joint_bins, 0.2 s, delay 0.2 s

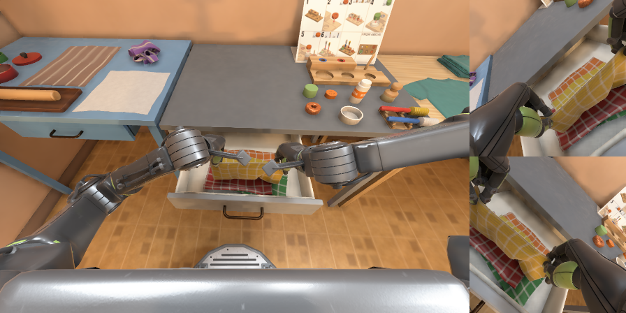R joints 103 50 -118 144 -138 75 -82, 359 -143 862, -1 0 -100, 99 12 -1, 0, tips 23 62 116, 22 74 128, 5 40 120, -10 43 56, -22 42 51. L joints 45 24 -56 132 25 -108 59, 389 49 862, 0 -1 -100, -98 19 0, 0, tips 9 -41 124, 18 -48 125, 6 -45 63, -10 -43 56, -22 -42 51. Torso joints 350. Base. Head 0 54. Camera 94 -1 1308, 58 0 -81, 0 -100 0

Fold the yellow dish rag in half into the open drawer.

128 128 128 124 132 125 125 0 128 128 128 128 128 128 128 128 128 128 128 128 128 128 128 129 126 129 122 131 129 126 0 128 128 128 128 128 128 128 128 128 128 128 128 128 128 128 128 128 128 128 128 128
